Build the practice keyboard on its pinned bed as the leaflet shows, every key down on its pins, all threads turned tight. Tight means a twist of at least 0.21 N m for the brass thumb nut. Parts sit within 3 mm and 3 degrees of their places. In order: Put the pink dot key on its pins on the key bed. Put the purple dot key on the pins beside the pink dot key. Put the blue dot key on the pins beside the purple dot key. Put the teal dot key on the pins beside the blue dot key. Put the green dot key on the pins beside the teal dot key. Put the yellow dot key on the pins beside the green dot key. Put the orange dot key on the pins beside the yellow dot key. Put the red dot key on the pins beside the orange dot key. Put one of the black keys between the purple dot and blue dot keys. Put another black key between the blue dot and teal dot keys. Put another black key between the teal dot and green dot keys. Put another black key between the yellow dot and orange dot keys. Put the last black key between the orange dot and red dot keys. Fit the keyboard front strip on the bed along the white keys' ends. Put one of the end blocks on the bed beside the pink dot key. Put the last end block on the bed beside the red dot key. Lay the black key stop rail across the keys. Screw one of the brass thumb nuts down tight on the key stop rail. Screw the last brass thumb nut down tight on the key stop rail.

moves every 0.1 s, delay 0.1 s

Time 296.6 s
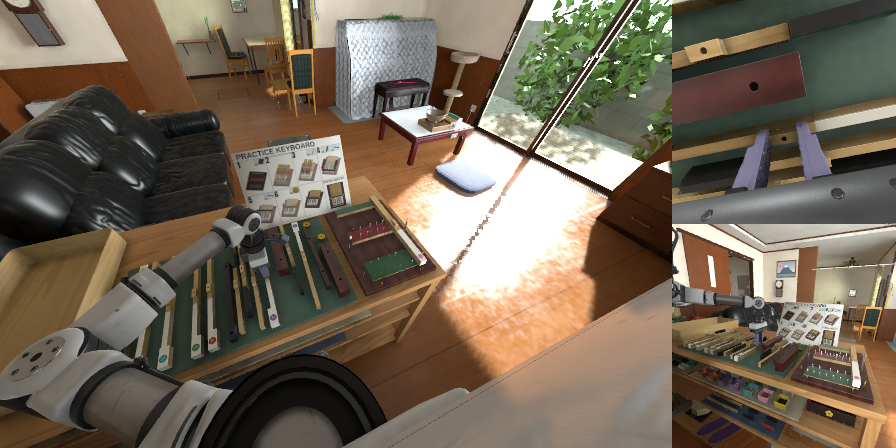C546 R443658352500600500537500407027e407590268

R502463501
R506458502
R517459507
R530464512e506487524
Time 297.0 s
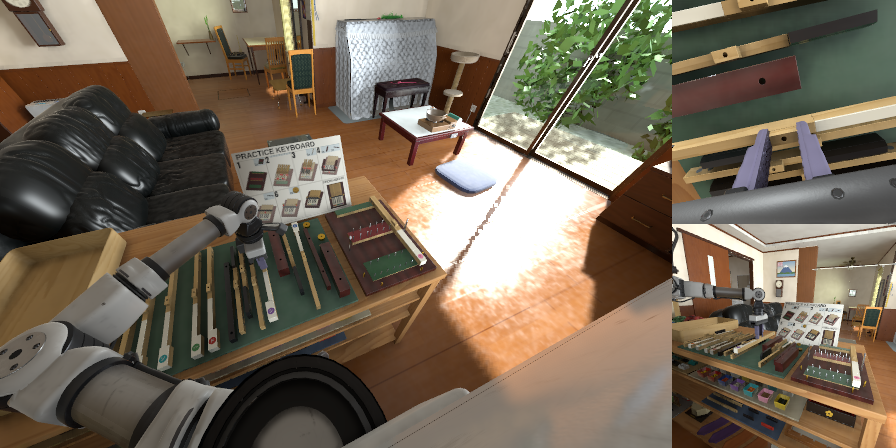C546 R444645352500600500537500407027e407582271

R545472519
R556479524500501500500
R563487527
R565492527
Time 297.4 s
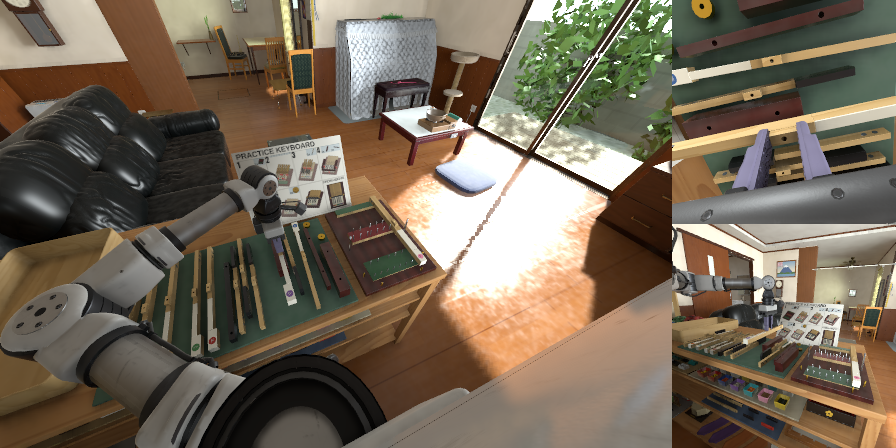C546 R467633362500600500537500407027e413578288

R566497527
R566499527
R566500528501501500500e541503549
R565500528e545502546
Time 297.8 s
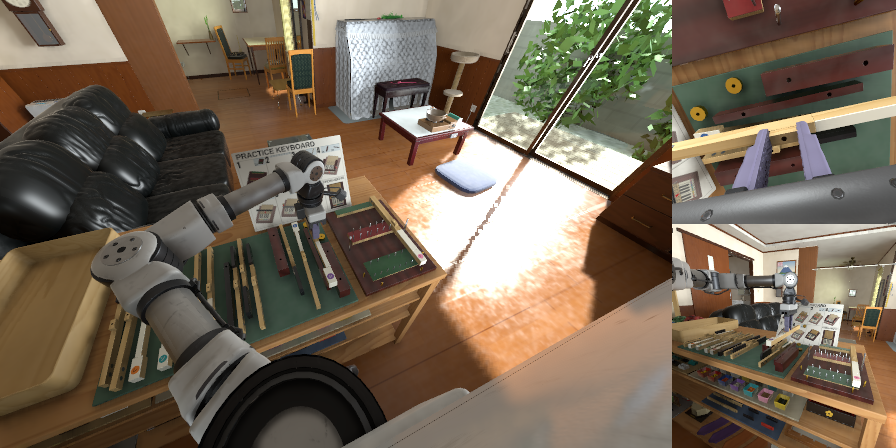C546 R490633371500600499537500407027e428577310

R566500527e550501544
R565500527500501499500
R566501527
R565503528
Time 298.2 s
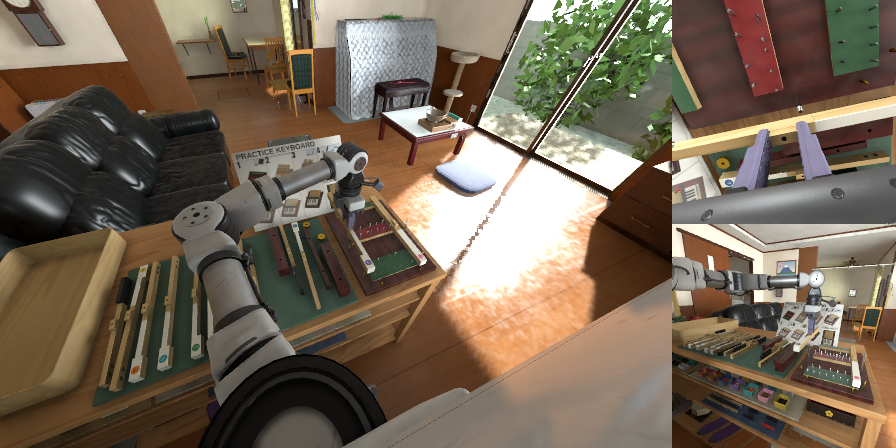C546 R517633382500600499535499406027e450577327

R565505528
R562509527
R553515523
R541519518
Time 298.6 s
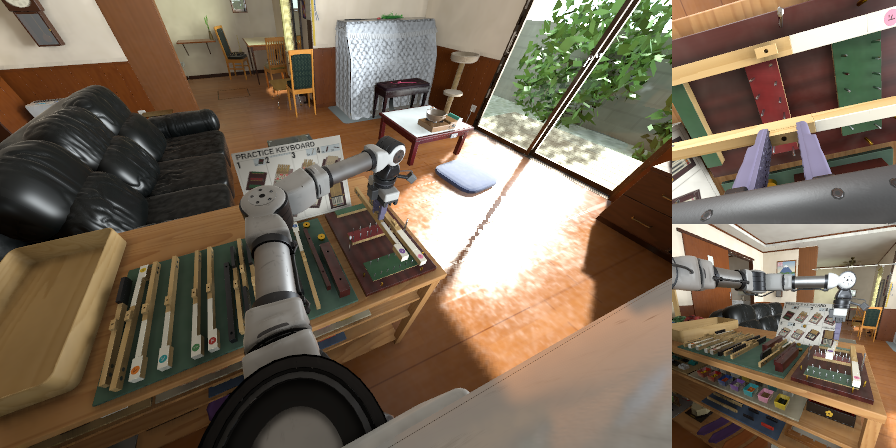C546 R543636393500600499535499406027e475578336

R524521511
R511518506
R502511503
hold
